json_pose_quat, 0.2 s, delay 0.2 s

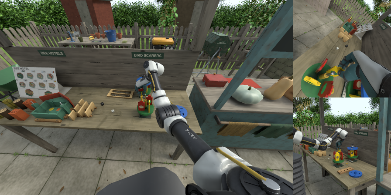R 631 -159 205, 0 -1 -100, 32 95 0, 4, tips 15 37 125, 23 56 125, 6 55 126, -10 42 56, -22 41 51. Base. Camera 82 -28 689, 70 -22 -68, -30 -95 0
{"arm": {"position": [0.631, -0.159, 0.205], "rotation": [0.002, 0.162, 0.987, -0.002], "gripper": 0.004, "thumb": [0.015, 0.037, 0.125], "index": [0.023, 0.056, 0.125], "middle": [0.006, 0.055, 0.126], "ring": [-0.010, 0.042, 0.056], "little": [-0.022, 0.041, 0.051]}, "base": [0.000, 0.000, 0.000]}

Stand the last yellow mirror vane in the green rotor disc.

{"arm": {"position": [0.630, -0.159, 0.203], "rotation": [0.003, 0.163, 0.987, -0.002], "gripper": 0.000, "thumb": [0.016, 0.048, 0.120], "index": [0.023, 0.052, 0.123], "middle": [0.006, 0.049, 0.122], "little": [-0.021, 0.041, 0.051]}}
